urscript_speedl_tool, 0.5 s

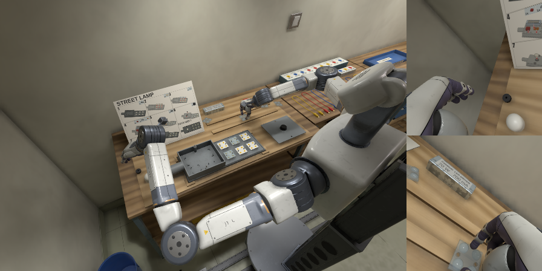R 218 783 903, -2 100 0, -41 -1 91, 18, tips 15 24 124, 16 69 125, 7 44 64, -10 43 58, -22 41 52. L -276 653 491, 0 100 0, 94 0 -35, 96, tips 15 12 123, 21 -106 124, 4 -106 125, -13 -107 122, -28 -104 102. Base. Camera 854, -3 72 69, 100 4 0

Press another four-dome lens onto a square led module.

speedl(in_tool([0.159, -0.220, -0.020, -0.01, 0.05, 0.02]), a=5) # right
rq_move(248) # right
set_thumb([0.000, 0.002, 0.000]) # right
set_index([0.000, 0.000, 0.000]) # right
set_middle([0.000, 0.000, 0.000]) # right
set_ring([0.000, 0.000, 0.000]) # right
set_little([0.000, 0.000, 0.000]) # right
speedl(in_tool([0.000, 0.000, 0.000, 0.00, 0.00, 0.00]), a=5) # left
rq_move(0) # left
set_thumb([0.000, 0.000, 0.000]) # left
set_index([0.000, 0.000, 0.000]) # left
set_middle([0.000, 0.000, 0.000]) # left
set_ring([0.000, 0.000, 0.000]) # left
set_little([0.000, 0.000, 0.000]) # left
set_base([0.000, 0.000, 0.000])
